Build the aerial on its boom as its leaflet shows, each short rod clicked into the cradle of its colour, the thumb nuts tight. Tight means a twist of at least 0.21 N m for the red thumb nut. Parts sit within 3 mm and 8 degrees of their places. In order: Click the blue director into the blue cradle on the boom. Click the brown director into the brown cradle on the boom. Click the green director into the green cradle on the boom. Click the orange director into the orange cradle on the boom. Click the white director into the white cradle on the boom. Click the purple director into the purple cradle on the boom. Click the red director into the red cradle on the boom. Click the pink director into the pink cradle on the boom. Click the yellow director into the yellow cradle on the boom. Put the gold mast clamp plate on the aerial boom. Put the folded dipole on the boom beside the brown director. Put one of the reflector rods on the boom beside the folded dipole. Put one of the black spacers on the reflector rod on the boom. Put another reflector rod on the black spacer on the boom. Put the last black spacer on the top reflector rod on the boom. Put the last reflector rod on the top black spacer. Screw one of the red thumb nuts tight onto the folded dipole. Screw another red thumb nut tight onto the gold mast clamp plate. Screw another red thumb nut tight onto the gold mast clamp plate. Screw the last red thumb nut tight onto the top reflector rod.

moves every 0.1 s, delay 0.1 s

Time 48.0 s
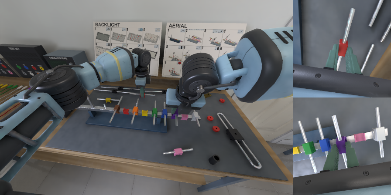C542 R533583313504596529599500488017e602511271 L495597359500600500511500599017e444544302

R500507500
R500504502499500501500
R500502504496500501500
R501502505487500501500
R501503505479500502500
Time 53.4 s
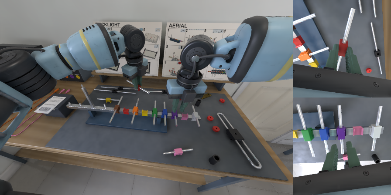C542 R533577308500600500598500519020e602514272 L489572344502599515575489566017e422531299

R500501468500459500500e511504495 L479499454508544508500
R500502467500457500500e512505495 L478510453509544508500
R500508469500456500500e509509498 L481518458508538508500
R500516474500456500500e507513501 L486520467506531508500
R500523478500455500500e506516503 L492520482503520506500
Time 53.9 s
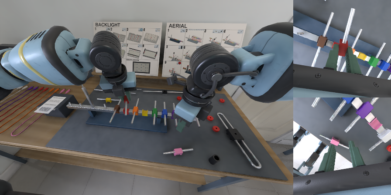C542 R533579293500600501561499579030e607516271 L479576323503596527600496502017e404532293

R500527481500456500500e503519505 L497518495501509502500
R500526484499460499500e502516505 L499513500
R500523486500466499500
R499519490500478500500 L500500500500500500500
R500515495500489500500
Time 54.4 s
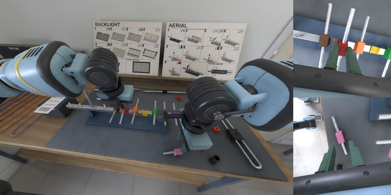C542 R533592283500600500492500600030e609525272 L477582320504596529599500488017e400535292

R500509499
R500504500
hold
R500500500
hold
R500506500 L501503500
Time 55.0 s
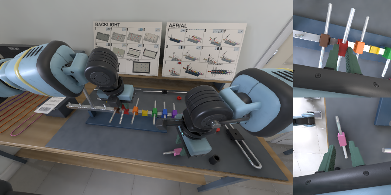C542 R533596283500600500486500599030e609527273 L477582320504596529599500488017e400535292

R501515500 L501507500
R501519500 L500509500
R500519500 L500508500
R500514500 L500505502499500500500
R500506501500501501470 L500502504497500500500
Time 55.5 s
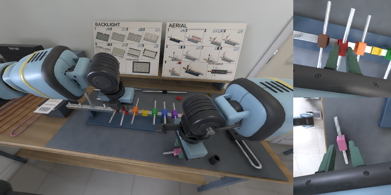C542 R533603282501600500486500599030e608532275 L478585320504596529599500488017e400537292

L500501505489500501500
R500501500500500500500 L500502506481500503500e515499507
R500501500 L501507504482500503500e515500507
L501512502488500501500
R500500500 L500514501494500500500
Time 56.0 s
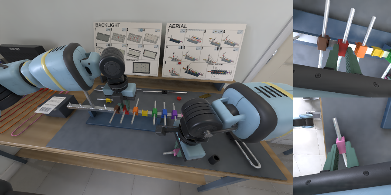C542 R533605283500600500487500599017e609533275 L478587322501600505599500488017e405538295

R500499501 L500516501
R500493501 L500518501
R501487502 L500517501
R501484502 L500510501
R500484502 L500501501
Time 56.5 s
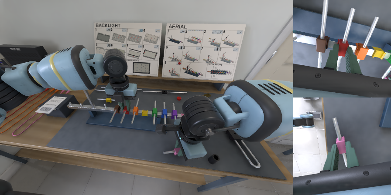C542 R533602283500600500487500599017e609532275 L478588323501600500599499489017e406539296

R500489501 L500499501
R500495501 L500498501
R500499500
hold
L500500500500500500500
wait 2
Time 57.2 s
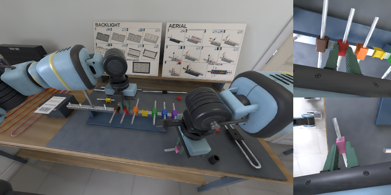C542 R533597283500600500487500599017e609529274 L478588322500600499599500489017e406539295

hold
R500499500 L500500500500500500512
R500492500500499500500
R501483501500496500500
R506475502500485500500
R511471504500472500500 L500499500
R515469506500462499500 L500491501
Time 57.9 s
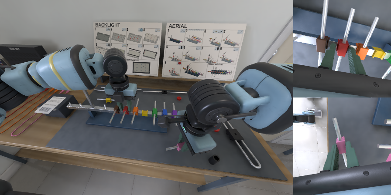C542 R534591283500600500477500597017e611527272 L478588322500600499599500489029e406539295

R518470507500457499500e514494487 L499482503500497500500
R524478509500455499500e517499485 L494479508500488500500
R529487511500455499500e521507484 L487482513500477500500
R530493511500459499500e521510484 L481486520500466500500
R528494511500464500500e517508485 L478491525499459500500
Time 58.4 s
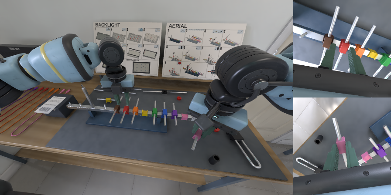C542 R548577288500600500411500545017e622527262 L474579326501600500599499514029e404534294

R520496508500474500500 L477496527499456500500
R512498505500484499500 L476502527500455501500
R505499503500492499500 L477510525500455501500e495502499
R501499501 L480517522500456500500e495503498
L484521518501459500500
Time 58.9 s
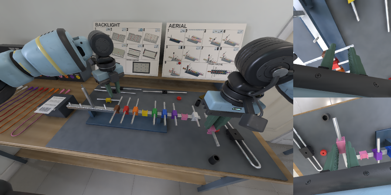C542 R555575291500600500401500512017e625529259 L462579339500600499562501578029e402535293

L487521515500465500500
L491516510500475500500
L495510506500485500500
L498504503500493500500
hold
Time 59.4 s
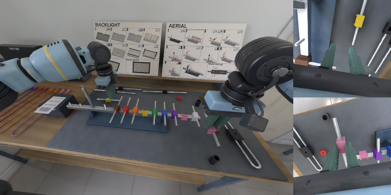C542 R555575291500600500401500512017e625529259 L456589346500600500510500599029e401538293

hold
B501500500
B508504499
B521512498
L499502502500500500500 B535519497
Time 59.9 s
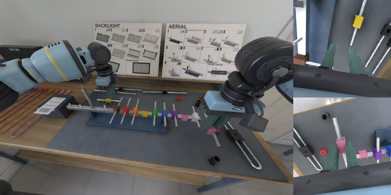C542 R555575292500600500401500512017e625529260 L456588347500600500509500600029e401539293

B543524496
B544524496
L500500500 B539521497
B528515498
B513507499
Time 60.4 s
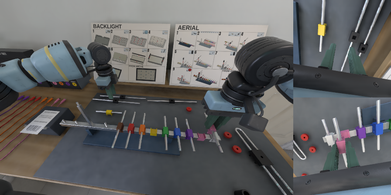C542 R555575291500600499401501512017e626529258 L456589346500600500509500600029e401538292

hold
hold
hold
hold
hold
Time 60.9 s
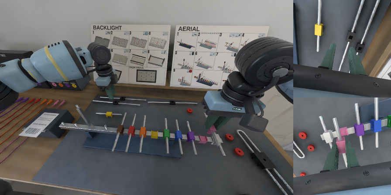C542 R555575291500600500401500512017e625529260 L456589346500600500509500600029e401539293

hold
hold
R500493500 L500493499
R500489500499500500500 L499488497
R499494500494500501500 L497493486
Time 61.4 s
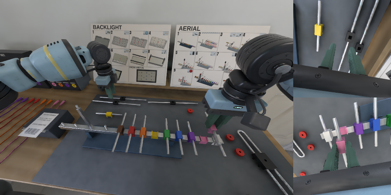C542 R555573291500600500401500512017e625528259 L456587346500600500509500600029e401538293

R498504499488499501500 L495504474500499500500
R497515499483499502500 L492515465
R497521498481499502500 L491521461500499500500e474508484
R498521497486499501500 L494522472e480507487
R499516496495500501500 L498517487
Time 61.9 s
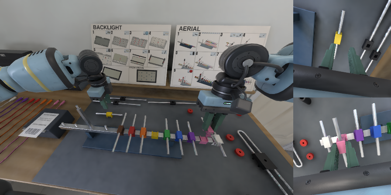C542 R554579291498596473401501510017e622533264 L453593330500600501507499600029e391540287

R500509497 L499510495
R500502499500500500500
hold
hold
R500504501 L501508501
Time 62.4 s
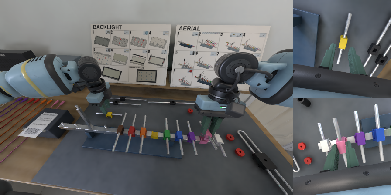C542 R554582290497596471401500510017e622535265 L452596328500600500507500600029e388542285

R500508501500499501500 L502516502500499500500
R500509501 L501520502
R500507500 L500518501
R499504498502500500500 L500512500
R499502496505500499500e503495497 L500505499500500500471
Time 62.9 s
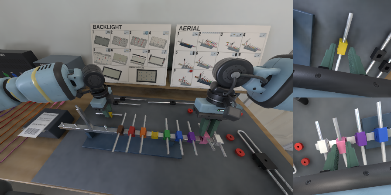C542 R554586289497596472400499509017e622537265 L452605328500600500506500600029e389546286

R499501495513500498500e508492491
R500502495520500498500e511493487 L500500500
R500506496517500499500
R500511498510500499500
R500514499504500499500 L500500500
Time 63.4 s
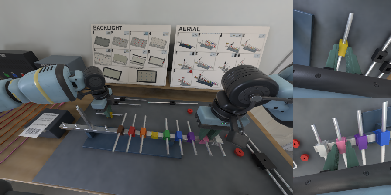C542 R554588289499600498400500509017e626535261 L452605329500600500506500600017e389546286

R499517499 L500498500
R500518499 L500492501
R500516499 L500486502
R500508499 L500483502
R500500499 L501484501
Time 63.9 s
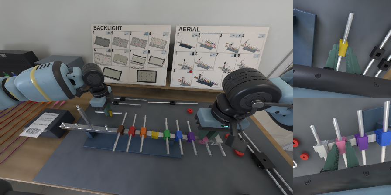C542 R554588289500600502400500509017e626535260 L452600329500600500506500600017e389544286

R500498499 L500489501
L500496500
hold
hold
R500500500500500500500
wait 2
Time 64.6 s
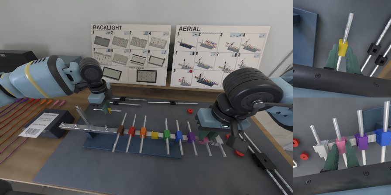C542 R554588288500600502400500509017e626535260 L452597329500600500506500600017e389543286

hold
R500500500500500500512 L501490499500501500500
L504479498500504500500
L515469496500515500500
R500498500 L528463493500527500500
R501490499499501500500 L539458490500537500500
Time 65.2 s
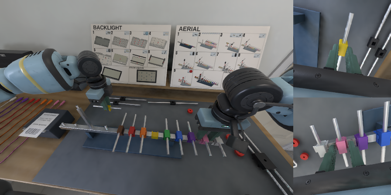C542 R554588289500600501400500509029e626535260 L456589328500600500517500599017e391540287

R503482501500503501500e500496498 L546459488500542500500e535478516
R511481508502512502500e507493489 L554470486500544500500e543481519
R520485516505523504500e514495481 L559483484500544500500e547489518
R529489525507534507500e519500475 L563495484500544500500e552496516
R536492531508542509500 L563502485500542500500e553501514
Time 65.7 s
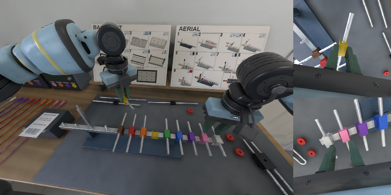C542 R558580292498600505404496528029e629533256 L482572321500600499581500558017e411531296

R539494533508545511500 L558508485500539500500e549504510
R539495533507545513540 L549510487500534499500e543506507
R539496533506545515540 L534508491500524499500e530503503
R539499533506544516540 L521506495501514499500e518502502
R537504532505543518540 L509503498501506500500
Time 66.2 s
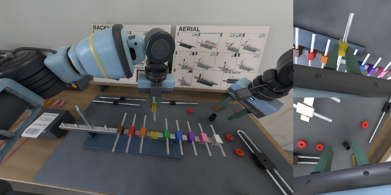C542 R581577312487596526468471590056e640538239 L511575314500600499600500493017e437532301

R535509531504542520533 L502500499500502500500
R533516529503542523500
R531522527502541524500
R529529525501540526500
R526532524501538527500e503510492
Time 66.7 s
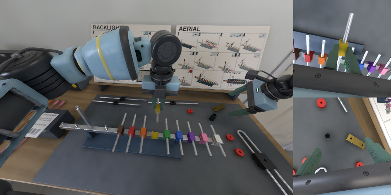C542 R598584326479587544546470583096e643544232 L513575313500600500599500489017e438533301

R523530520500532525500
R518524517500525521500
R510520513500516513500
R503514510500508506500
R500507506500503502500
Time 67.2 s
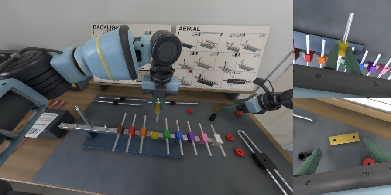C542 R609598337473577557589498545096e644549230 L513575313500600500599500490017e438532301

hold
R499500500
hold
R499501501
R498508505
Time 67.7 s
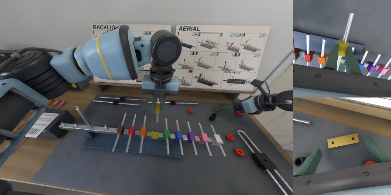C542 R609600338473577558590500543096e643549232 L513575313500600500599500490017e438532301

R496515510500501500500
R495518513
R494518512
R496511508
R499505503500500500460 L500500500
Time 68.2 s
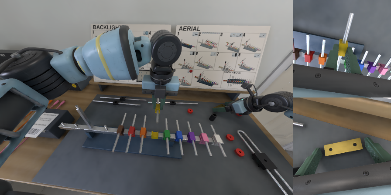C542 R607608344473577558591500542096e641552237 L513575313500600500599500490017e438532301

R500501501501500500460
R500501500500500500460
R500501500500500500460
R500501500500500500490
R500501500500500500490
R500501500500500500490
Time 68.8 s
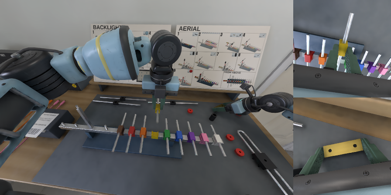C542 R607608344473576558591500542083e641552238 L513575313500600500599500490017e438532301

R500500500
R501499499
R503493494
R504485489500499499500
R501476483501492493500
R496472479501484486500
R488474479500474479500
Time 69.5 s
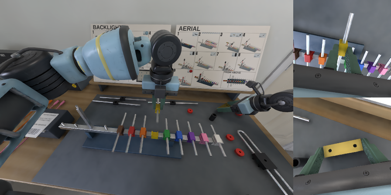C542 R607599337474579556584490553083e643549232 L513575313500600500599500490017e438532301

R481478481499466474500
R478480482499463473500e497486509
R477482482499461474500
R476485481498460476500
R475488480497459478500
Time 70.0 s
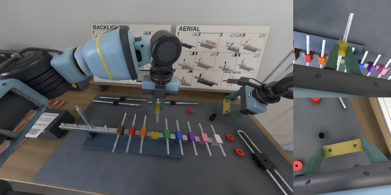C542 R597590327481590540527465590083e642544235 L513575313500600500599500490017e438532301

R474490479496459480500
R473491478495458482500e492488517
R473490478495457484500e490488519
R474489479494457485500e488488519
R474489479493457487500e488488519
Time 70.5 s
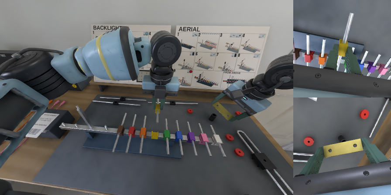C542 R581584315491598519437480575083e637538246 L513576313500600500599500490017e438533301

R475487479492456489500e486487520
R477487480492459491500
R480487484493464493500
R486491488494474495500
R491494493496484498500
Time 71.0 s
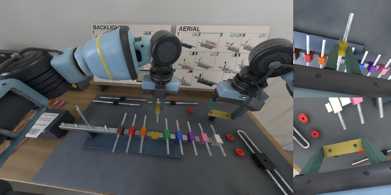C542 R570577305499600503402499520083e631533254 L513575313500600500599500490017e438533301

R496497497498493500500
hold
R500500500500500500500
hold
B499501500
B492505500
B479511500
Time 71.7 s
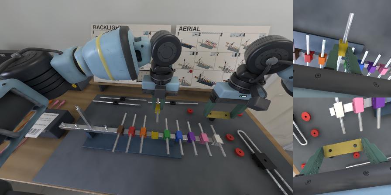C542 R569577304500600500401500510083e629532256 L513575313500600500599500490017e438533301

B466519500
B457524500
B456524500
B462521500
B474514500
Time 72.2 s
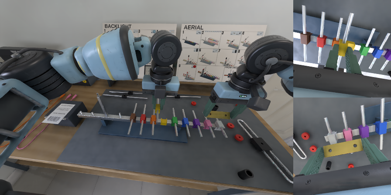C542 R569576304500600500401500510083e630532256 L513575313500600500599500490017e439533301

B489506500
hold
hold
hold
hold
